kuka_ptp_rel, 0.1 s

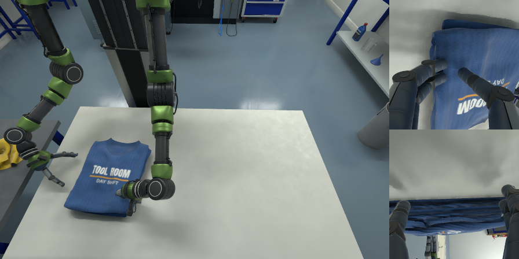R joints 23 -1 77 55 -62 145, 466 -216 841, -7 62 -78, -100 -10 1, 126, tips 0 -75 146, 12 74 147, -12 74 147. L joints 8 23 50 67 -91 71, 575 126 878, 0 -47 -88, 1 -88 47, 14, tips 0 14 146, 12 -17 148, -12 -17 148. Torso joints 768. Base. Camera 766 426 1677, -58 -6 -81, -11 99 0

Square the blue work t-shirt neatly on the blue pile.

L: PTP_REL {A1 0.02, A2 -0.16, A3 0.61, A4 0.01, A5 -0.20, A6 0.42}
L: GRIP(12.6)
L: SET_index({index_x 0.0, index_y 2.3, index_z -0.6})
L: SET_middle({middle_x 0.0, middle_y 3.1, middle_z -0.7})
